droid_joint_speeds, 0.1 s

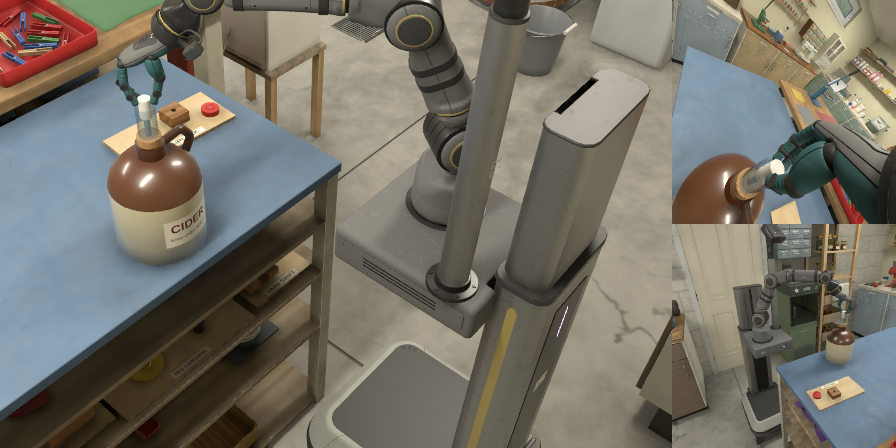R joints -53 17 -14 74 8 52 0, 437 369 309, -3 5 -100, 77 64 1, 15, tips 12 22 105, 18 50 106, 4 48 105. Torso joints 552. Base. Camera -471 1034 1099, 43 -57 -70, -77 -64 5

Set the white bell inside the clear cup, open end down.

[0.00, 0.00, 0.00, 0.00, 0.00, 0.00, 0.00, 0.81, -0.001, -0.023, 0.002, -0.002, 0.020, 0.000, -0.002, 0.019, 0.003, 0.000, 0.000, 0.000, 0.00]
